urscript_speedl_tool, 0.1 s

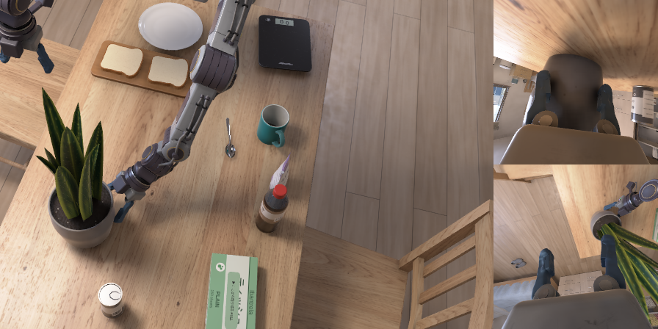R -303 930 748, 0 100 0, 98 0 -19, 72. L -146 1309 628, -60 71 -36, 51 0 -86, 72. Camera 1365, 13 85 50, 99 -15 0

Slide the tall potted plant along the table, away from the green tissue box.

speedl(in_tool([0.000, -0.001, 0.000, 0.00, 0.00, 0.00]), a=5) # right
rq_move(0) # right
speedl(in_tool([0.000, -0.001, 0.000, 0.00, 0.00, 0.00]), a=5) # left
rq_move(0) # left
